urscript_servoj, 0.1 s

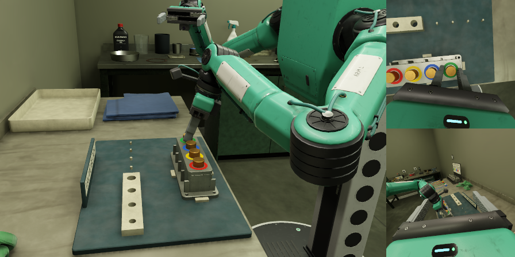R joints 45 49 -27 130 -86 45 -10, 496 -92 362, 32 94 -13, 95 -32 1, 110. L joints 63 44 -71 129 -124 93 64, 494 144 91, 33 -8 -94, -24 -97 0, 33. Torso joints 611. Camera 624 942 424, -16 -92 -36, -99 16 3
servoj([0.7847, 0.8511, -0.4728, 2.2770, -1.5001, 0.7806, -0.1787]) # right
rq_move(0) # right
servoj([1.1050, 0.7751, -1.2447, 2.2524, -2.1555, 1.6177, 1.1117]) # left
rq_move(178) # left
set_torso([0.611])

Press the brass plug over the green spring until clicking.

servoj([1.1240, 0.7696, -1.2293, 2.2485, -2.1299, 1.6332, 1.1081]) # left
rq_move(180) # left
